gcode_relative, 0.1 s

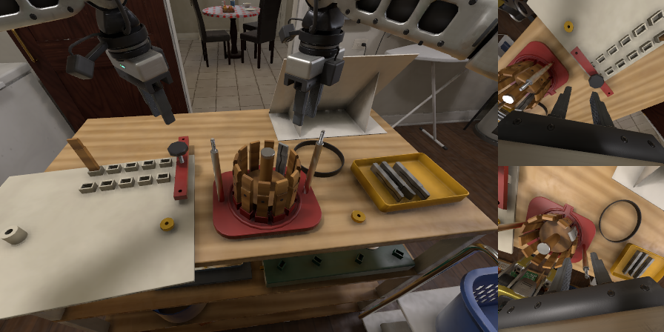R 518 -71 235, -1 -1 -100, 77 -64 0, 36. L 487 223 240, 11 -8 -99, 60 80 0, 36. Base. Head 5 44. Camera 122 8 463, 71 7 -70, 10 -100 0

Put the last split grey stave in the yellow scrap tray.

T1 G91 G1 X1.4 Y9.1 Z-12.9 A0.2 B-0.1 C2.2 S35.5
T2 G91 G1 X2.1 Y24.4 Z-3.8 A0.4 B0.6 C-3.3 S35.8
